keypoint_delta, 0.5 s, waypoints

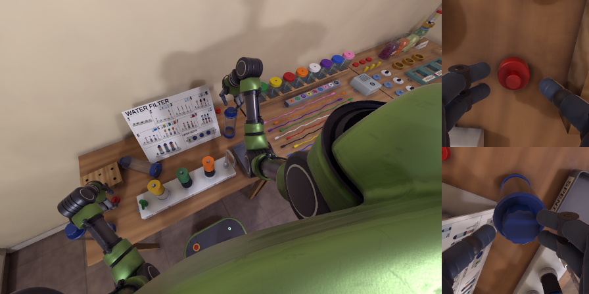R 49 603 582, 2 100 -2, 80 -2 -60, 40, tips 0 -28 145, 12 29 146, -12 29 146. L -505 793 181, 0 100 0, -46 0 89, 48, tips 0 32 145, 12 -32 147, -12 -32 146. Base. Camera 831, 0 87 50, 100 0 0

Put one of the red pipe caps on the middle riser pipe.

R500512609470505510556493482t500477500i500522500m500522500 L500517500501499496497500504t500500500i500501500m500502500 B500500500
